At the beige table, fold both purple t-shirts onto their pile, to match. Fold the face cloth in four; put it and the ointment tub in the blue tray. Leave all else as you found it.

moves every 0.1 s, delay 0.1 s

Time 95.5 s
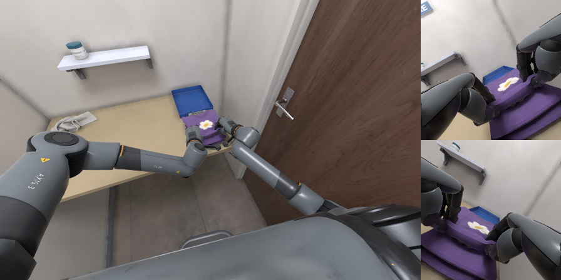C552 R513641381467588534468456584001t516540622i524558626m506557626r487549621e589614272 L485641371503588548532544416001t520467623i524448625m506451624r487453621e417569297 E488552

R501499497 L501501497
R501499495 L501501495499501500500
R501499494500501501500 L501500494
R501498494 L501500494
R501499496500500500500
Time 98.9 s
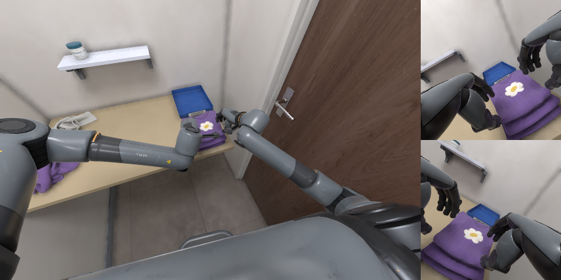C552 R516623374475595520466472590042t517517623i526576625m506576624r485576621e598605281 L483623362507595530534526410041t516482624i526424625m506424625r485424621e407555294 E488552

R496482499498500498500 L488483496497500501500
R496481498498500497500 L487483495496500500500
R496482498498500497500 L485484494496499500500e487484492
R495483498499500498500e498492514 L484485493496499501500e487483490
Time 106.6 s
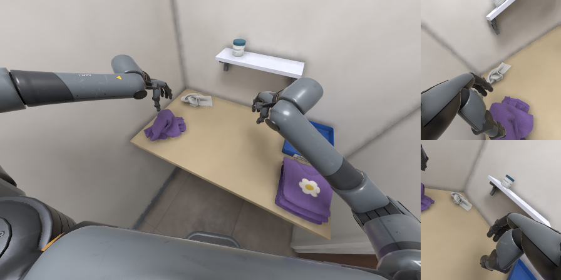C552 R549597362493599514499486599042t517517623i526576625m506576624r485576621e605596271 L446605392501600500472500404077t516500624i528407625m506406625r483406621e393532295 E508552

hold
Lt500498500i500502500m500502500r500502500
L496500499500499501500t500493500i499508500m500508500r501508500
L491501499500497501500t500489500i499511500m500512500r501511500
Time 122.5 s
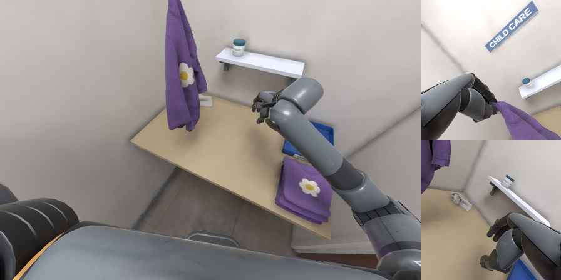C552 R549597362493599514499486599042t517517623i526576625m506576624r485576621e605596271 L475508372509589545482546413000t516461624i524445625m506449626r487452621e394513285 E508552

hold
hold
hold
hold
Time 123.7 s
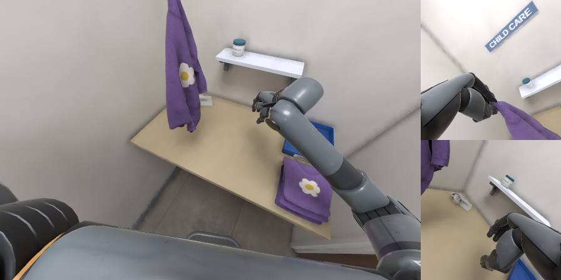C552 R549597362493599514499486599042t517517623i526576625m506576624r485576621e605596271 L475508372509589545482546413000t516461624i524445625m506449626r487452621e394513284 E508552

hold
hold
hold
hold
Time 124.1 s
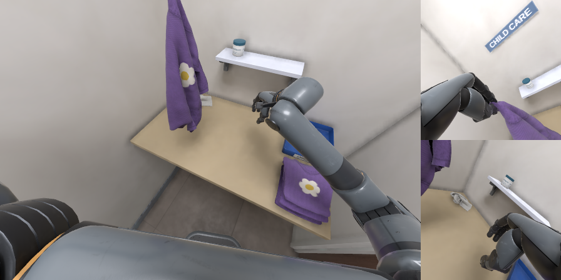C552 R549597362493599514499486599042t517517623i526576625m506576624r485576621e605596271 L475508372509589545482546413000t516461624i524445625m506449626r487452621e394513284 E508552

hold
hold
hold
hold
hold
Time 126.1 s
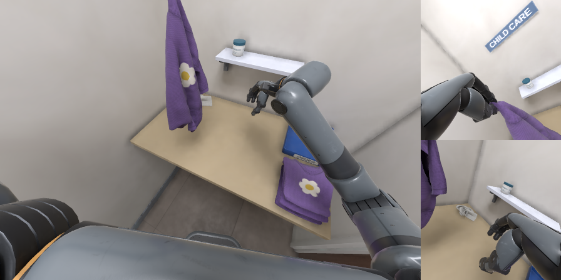C552 R541587368469594510498489599051t517513623i527580625m506581624r484581621e599595278 L475508372509589545482546413000t516461624i524445625m506449626r487452621e394513285 E508552

R485482509499497516500
R485484509499498516500
R485486509498498515500
R485486508498498515500
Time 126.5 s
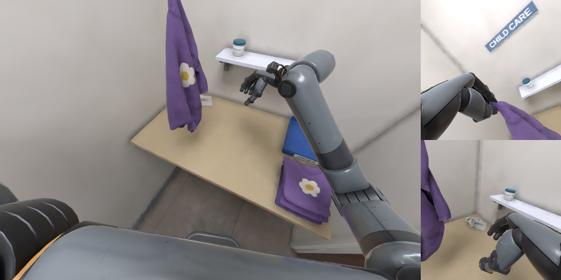C552 R534579372447585505496491600051t517513623i527580625m506581624r484581621e594596282 L475508372509589545482546413000t516461624i524445625m506449626r487452621e394513285 E508552

R485488508499498515500
R486491508499498515500
R485493507498498516500
R485494507498497516500
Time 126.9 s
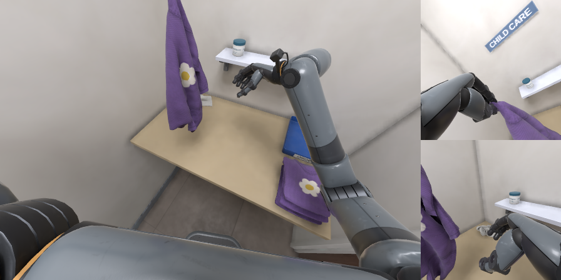C552 R527574375430571501495493600051t517513623i527580625m506581624r484581621e588598284 L475508372509589545482546413000t516461624i524445625m506449626r487452621e394513285 E508552

R485496507498497515500
R486497507499498515500
R485499506498498515500
R484501504497498515500
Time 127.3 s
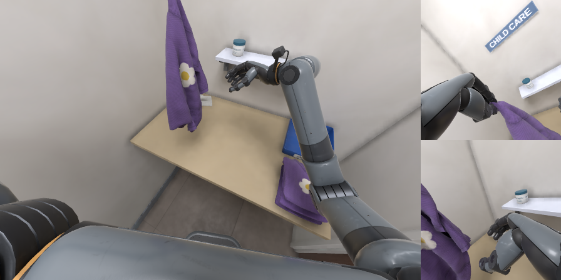C552 R520572378415553496492495600051t517513623i527580625m506581624r484581621e582601284 L475508372509589545482546413000t516461624i524445625m506449626r487452621e394513284 E508552

R483501502497498515500
R483502499496499515500
R484502497496499514500
R486502497497498512500
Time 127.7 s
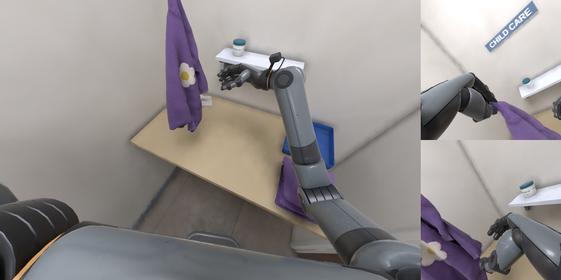C552 R512572378406533491490499600051t517513623i527580625m506581624r484581621e576605282 L475508372509589545482546413000t516461624i524445625m506449626r487452621e394513284 E508552

R490501497498498509500e495505496
R494501498499499506500e501503497
R497500499499500503500e502501498
hold
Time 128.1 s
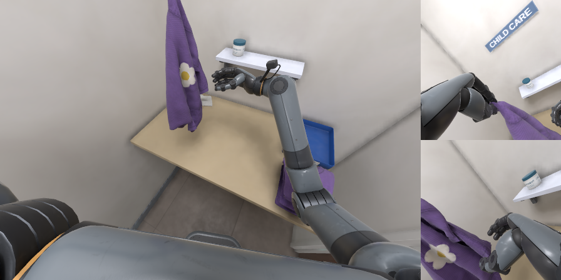C552 R508572377403521489488500599051t517513623i527580625m506581624r484581621e575607281 L475508372509589545482546413000t516461624i524445625m506449626r487452621e394513285 E508552

hold
hold
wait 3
R498500499t500502500i500499500m500499500r500499500
R496501499t500506500i500495500m500495500r500495500
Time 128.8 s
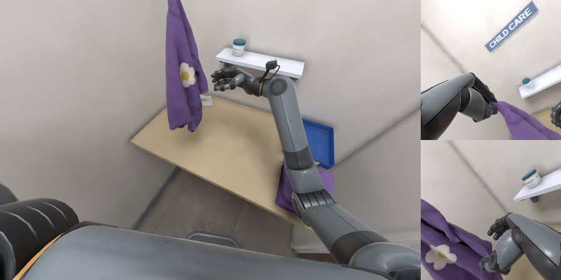C552 R508572377403521489489501599051t517513623i527580625m506581624r484581621e574607281 L475508372509589545482546413000t516461624i524445625m506449626r487452621e394513284 E508552

R494502500
R493502500t500505500i500495500m500495500r500495500
R491502500t500503500i500498500m500499500
R490503499501500500500t501515497i499491498m500496499r500498500e503499500
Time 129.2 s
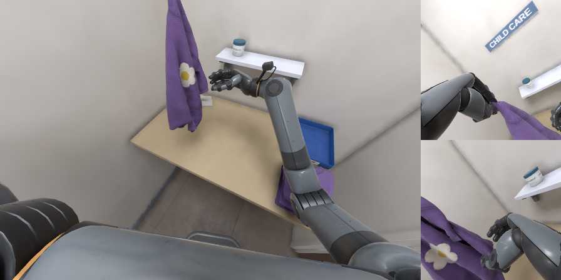C552 R505573377403521489489500599039t517519623i526575625m506575624r485575621e573607281 L475508372509589545482546413000t516461624i524445625m506449626r487452621e394513284 E508552

R489504499t500501500i500499500m500499500e506498500
R490503499t501511498i499493499m500495499e505498501
R490503500t499493502i500504501m500501501
R490504500
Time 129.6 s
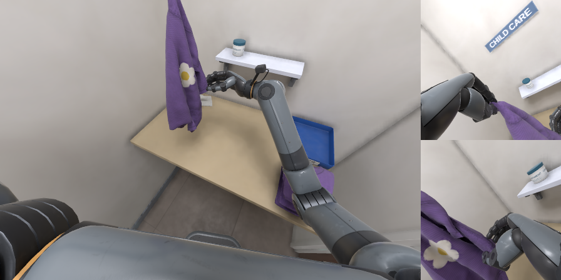C552 R500574377403521489488500599027t517527622i526569624m506572624r485574621e575606281 L475508372509589545482546413000t516461624i524445625m506449626r487452621e394513285 E508552

R490503500
R491503499t500497500
R494502499 L500499499
R496501500
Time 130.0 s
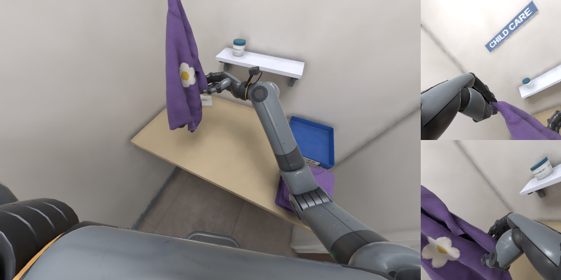C552 R496576377403521489488500599038t517520624i526574625m506574625r485574621e573607281 L475508372509589545482546413000t516461624i524445625m506449626r487452621e394513284 E508552

hold
hold
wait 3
Rt500505500i500495500m500495500r500495500
hold
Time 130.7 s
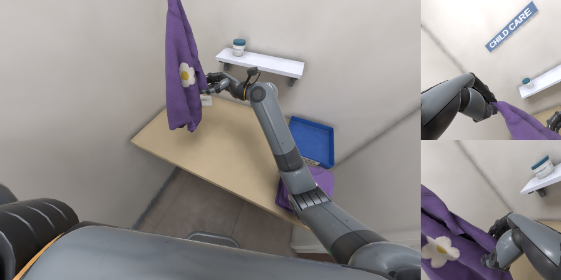C552 R496576377403521489489500599036t517521624i526573625m506573625r485573621e573607281 L475508372509589545482546413000t516461624i524445625m506449626r487452621e394513284 E508552

Rt500505500i500495500m500494500r500495500
Rt500504500i500495500m500495500r500495500
Rt500504500i500495500m500495500r500495500
Rt500504500i500495500m500494500r500495500
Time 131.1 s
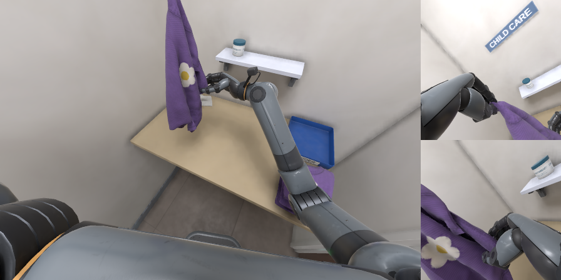C552 R496576377403521489489500599024t517526624i525567625m506566625r486567621e573607281 L475508372509589545482546413000t516461624i524445625m506449626r487452621e394513284 E508552

Rt500504500i500495500m500494500r500495500
Rt500504500i500495500m500494500r500495500
Rt500505500i500495500m500494500r500495500
Rt500505500i500495500m500494500r500495500
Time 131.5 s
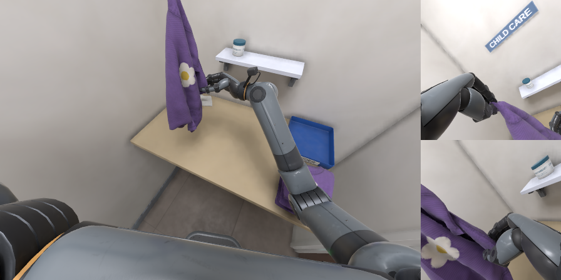C552 R496576377403521489489500599011t517532624i525560625m506558625r486560621e573607281 L475508372509589545482546413000t516461624i524445625m506449626r487452621e394513284 E508552

Rt500505500i499495500m500494500r500495500
Rt500505500i499495500m500494500r500495500
Rt500505500i499494500m500494500r500495500
Rt500505500i499494500m500495500r500495500
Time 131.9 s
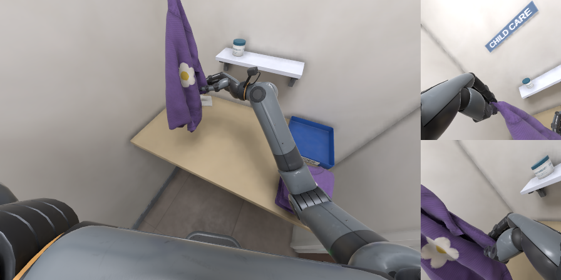C552 R496576377403521489489500599000t517537624i524554625m506551626r487553621e573607281 L475508372509589545482546413000t516461624i524445625m506449626r487452621e394513284 E508552

Rt500506500i499494499m500496499r500494500
Rt500508499
Rt501512496i499493497m500495497
Rt503527489i499483493m500490495
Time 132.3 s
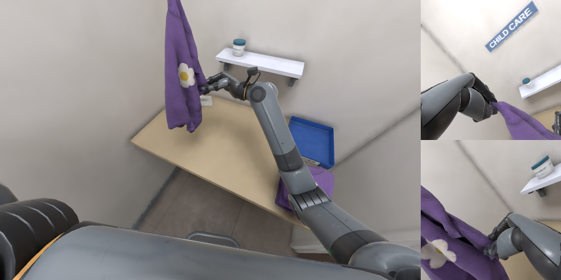C552 R496576377403521489489500599000t516538625i524552625m506550626r487548621e573607281 L475508372509589545482546413000t516461624i524445625m506449626r487452621e394513284 E508552

Rt506540479i498475488m500486492
Rt507543475i498473486m500485491
hold
Rt507542476
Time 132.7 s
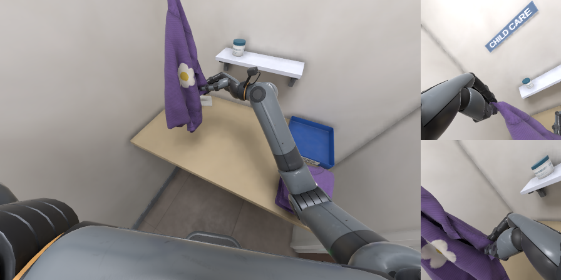C552 R496576377403521489489500599000t516539624i524550625m506550626r487548621e573607281 L475508372509589545482546413000t516461624i524445625m506449626r487452621e394513284 E508552

hold
hold
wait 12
R504499499500501499500 L500500500500501501500
R508498498501502497500 L500501500500503502500
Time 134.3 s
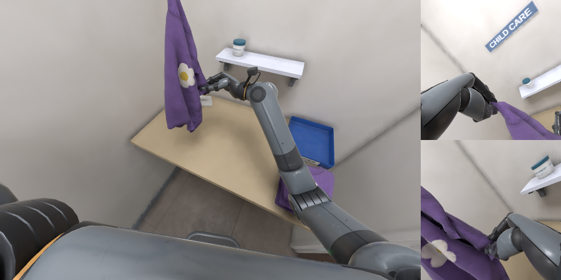C552 R496576377403521489489500599000t516539624i524550625m506550626r487548621e573607281 L475508372509589545481546413000t516461624i524445625m506449626r487452621e394513284 E508552

R513496496502503496500 L501501500500506503500
R517494495502503495500 L501501500500508504500
R521493494502504494500 L501501501500509505500
R523492493503504493500 L502502501500510505500
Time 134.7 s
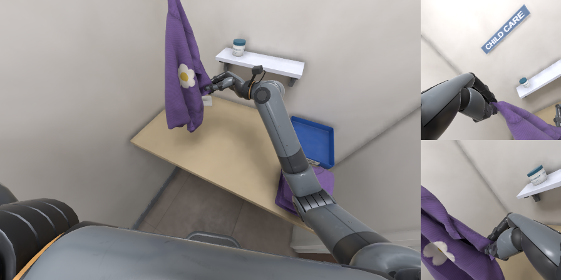C552 R502574376404528494493498600000t516539624i524550625m506550626r487548621e577607279 L475509372508589544471545415000t516461624i524445625m506449626r487452621e394513284 E508552

R523491493503504492500 L502502501500511505500
R522490493503504492500 L502503502501511506500
R521490492503505492500 L502503502501511506500
R521490492503505492500 L502503501500511506500
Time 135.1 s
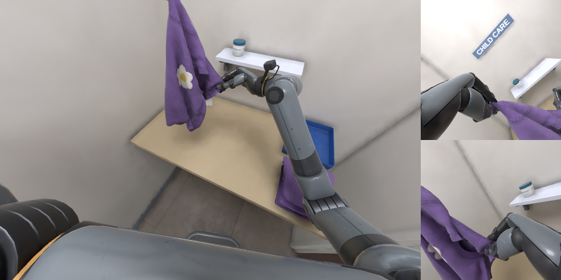C552 R511571373407537501498494600000t516539624i524550625m506550626r487548621e582606278 L476510372508590544456542421000t516461624i524445625m506449626r487452621e393514284 E508552

R520490492503504493500 L502502501500511506500
R520490491503504493500 L502502501500511506500
R519489491503505492500 L502503502500511506500
R518488492503505492500 L503504501500511506500
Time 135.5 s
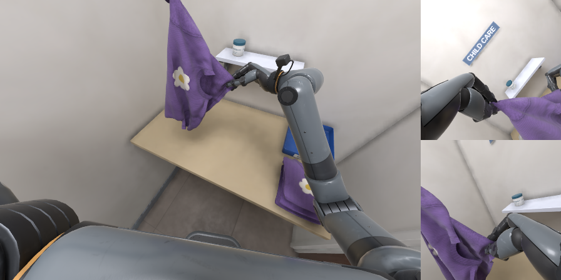C552 R521566370413548510505488599000t516540624i524550625m506549626r487548621e589604275 L477511373507590542438537430000t517461624i524445625m506449626r487452621e394514285 E508552

R517487492503505492500 L503504501502512506500
R517487490502506491500 L503504501504512506500
R516487489502506491500 L503503501505512506500
R516487488502506492500 L503504501505513506500
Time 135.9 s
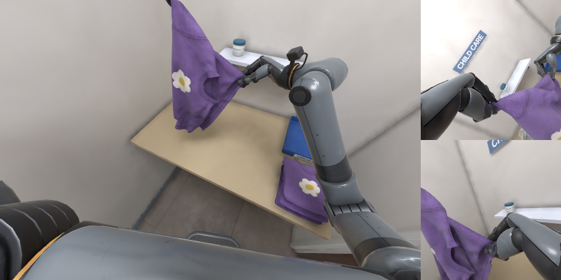C552 R528562367420557518511484598000t516540624i524550625m506549626r487548621e593602275 L478513374506590544426533442000t517461624i524445625m506449626r487452621e394514286 E508552

R515486487502506492500 L504505501505513506500
R514485487501506491500 L504505502505512506500e501499501
R514485487501506491500 L504504502505512506500
R513485486502506491500 L504504501505512506500
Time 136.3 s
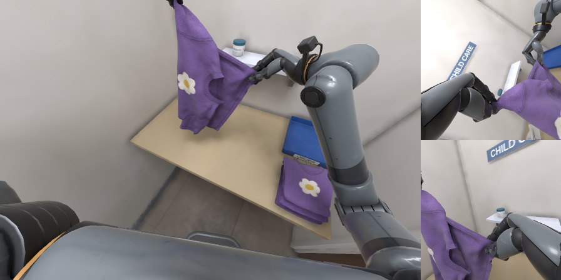C552 R536556361431567528519479596000t516540624i524550625m506549626r487548621e600597275 L480515375507586550412529462000t517461624i524445625m506449626r487452621e395515287 E508552

R512485487502506491500 L504505501505512506500
R511484488502506491500 L504505501505513506500
R510483489502506491500 L504505502505513506500
R509484490501506492500 L504504502505512506500
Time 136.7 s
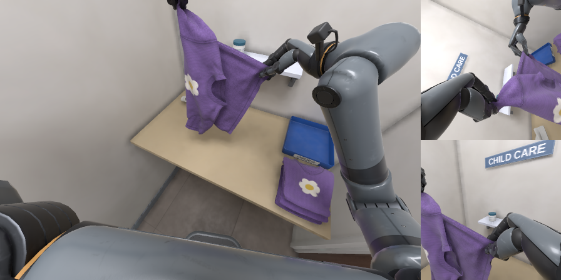C552 R541550357442573535523473593000t516540624i524550625m506550626r487548621e603593277 L482517376509583555405524479000t517461624i524445626m506449626r487452621e395516289 E508552

R508484491501506492500 L503505501505512505500
R508484492501506492500 L503504501506513504500
R507484493501506492500 L503504501506513503500
R506483493501506492500 L503504501506513502500
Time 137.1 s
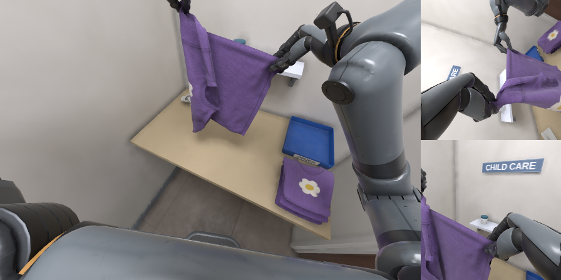C552 R545543353455579542528468590000t516540624i524550625m506550626r487548621e606586280 L483519376513579559402517498000t517461624i524444626m506449626r487452621e396517291 E508552

R506483494501506493500 L503504501506513502500
R506482494501506493500 L503504501506513502500
R507482494501506493500 L503504502505513502500e503502505
R506482494500506493500 L504504502506514502500
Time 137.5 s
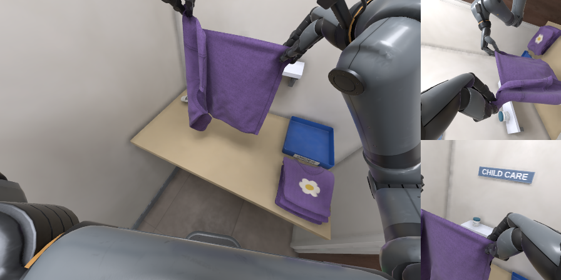C552 R548536351468582547533463587000t516540624i524550625m506550626r487548621e608577284 L485521377523574563403514519000t518460624i524444626m506449626r487452621e396519293 E508552

R506482494500506493500 L504503501506514502500
R505481495501506492500 L503504501506513502500
R503481496501506492500e507470504 L503504502506513502500t505460477
R503481496501506493500e509463500 L503503502506513502500
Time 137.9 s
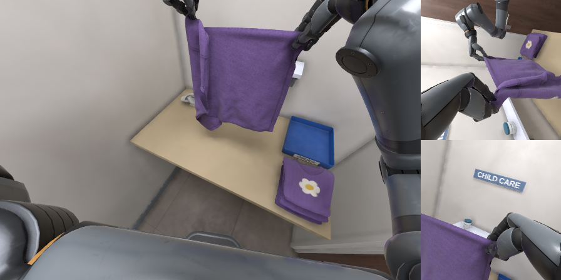C552 R551527348483585550536458583000t516540624i524550625m506550626r487548621e609563289 L488522378535569564409508542000t518460624i524443626m506449626r487452621e398521297 E508552

R503483497500505494500e511465496 L503503501505512502500
R502484497501504495500e507468496 L503503501504510502500
R502488498501504496500e506475496 L502502501503507501500
R501492498500502497500e505482496 L501501501503505501500
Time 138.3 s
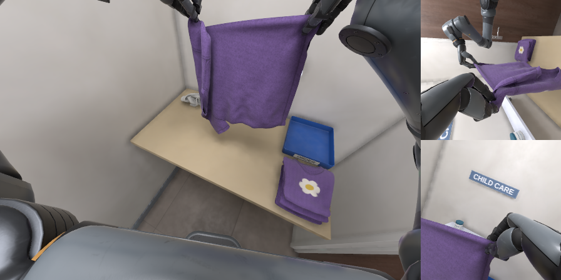C552 R553521347495585552539454580000t516540624i524550625m506550626r487548621e613550287 L489524378544565562417502556000t518460623i524443626m506449626r487452621e400523300 E508552

R500496499500501499500
R500497500 L500499500
hold
hold
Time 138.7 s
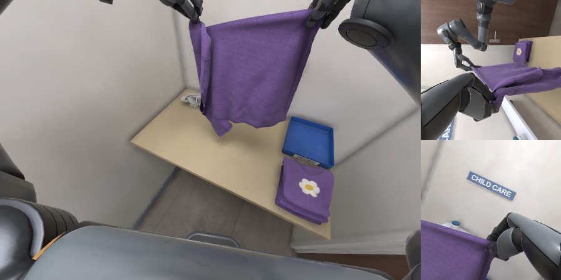C552 R553519347497585552539453579000t516540624i524550625m506550626r487548621e613548287 L490524378546564562419501559000t518460623i524443626m506449626r487452621e401523300 E508552

hold
hold
hold
hold
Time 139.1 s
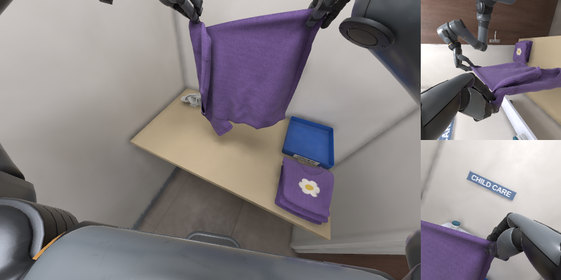C552 R553519347497585552539453579000t515540624i524550625m506550626r487548621e613548287 L490524378545564562419501559000t518460623i524443626m506449626r487452621e401523300 E508552

E497496
E484478
E466454
E454438
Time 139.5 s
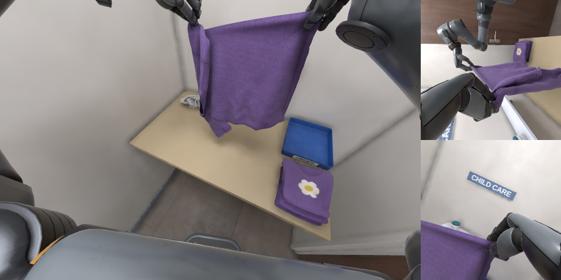C549 R549519348495585552537453580000t515540624i524550625m506550626r487548621e611549290 L485525377543564563417501556000t518460623i524443626m506449626r487452621e399524296 E506549

E456442
hold
hold
hold
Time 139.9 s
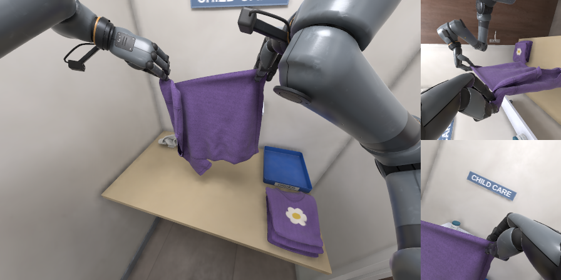C536 R530523352487585551523453585000t515540624i524550625m506550626r487548621e601552305 L462528370532564569409501542000t518460623i524443626m506449626r487452621e390527276 E497537

hold
hold
hold
hold
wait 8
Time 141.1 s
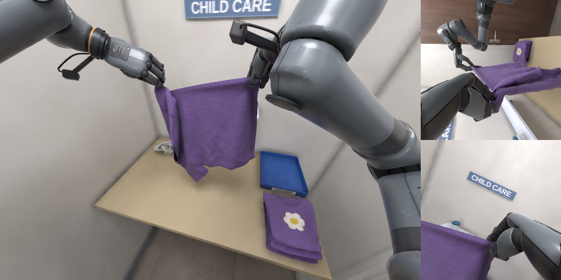C536 R529523352486585550522453585000t515540624i524550625m506550626r487548621e600552305 L460528369532564570409501541000t518460623i524443626m506449626r487452621e390527275 E496536

hold
hold
hold
hold
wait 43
